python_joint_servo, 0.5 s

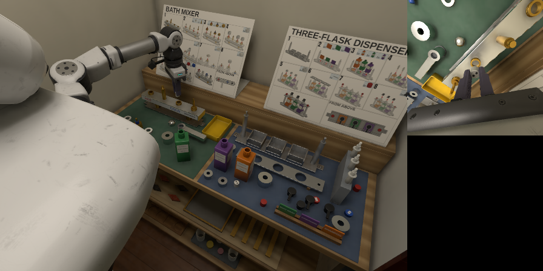R joints -54 108 92 81 71 90 13, 807 128 137, 1 -1 -100, 64 77 0, 16. Torso joints 605. Camera 97 -315 676, 66 30 -69, 40 -91 -1
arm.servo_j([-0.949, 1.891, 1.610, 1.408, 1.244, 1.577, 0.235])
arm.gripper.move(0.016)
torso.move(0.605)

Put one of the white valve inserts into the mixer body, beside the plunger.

arm.servo_j([-0.947, 1.880, 1.622, 1.411, 1.254, 1.563, 0.225])
arm.gripper.move(0.008)
